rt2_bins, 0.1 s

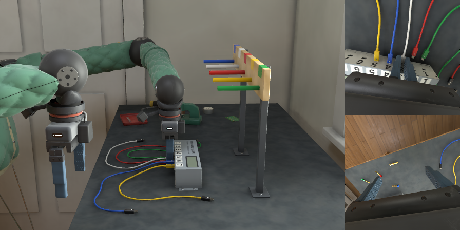R 592 -583 174, 0 0 -100, 0 100 0, 110. L 746 -116 37, 0 0 -100, -9 100 0, 10. Camera 856 -1351 528, -8 96 -28, 100 8 -1

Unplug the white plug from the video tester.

0 128 128 128 128 128 128 0 123 128 128 128 128 128 255
